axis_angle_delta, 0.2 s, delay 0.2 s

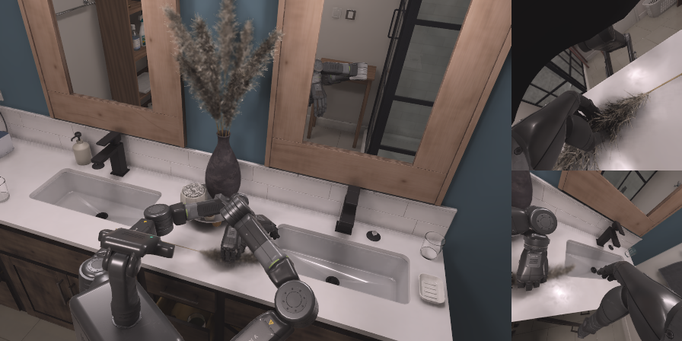R 485 36 259, 0 0 -100, 100 0 0, 96, tips 15 -12 123, 21 106 124, 4 106 125, -13 107 122, -28 104 102. L 507 204 24, 0 0 -100, 81 59 0, 18, tips 16 -29 124, 21 -62 125, 4 -61 125, -13 -59 122, -28 -58 109. Camera -159 -585 1182, 57 57 -58, 73 -68 6

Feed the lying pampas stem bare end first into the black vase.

right position: 0.0 0.0 0.0; rotation: 0.65 -0.76 -0.01 0.1
left position: 0.0 0.0 3.0; gripper: 0.3; thumb: 0.0 -1.1 -0.3; index: -0.1 0.6 -0.2; middle: 0.0 0.4 -0.1; ring: 0.0 0.2 -0.1; little: 0.0 0.0 0.0
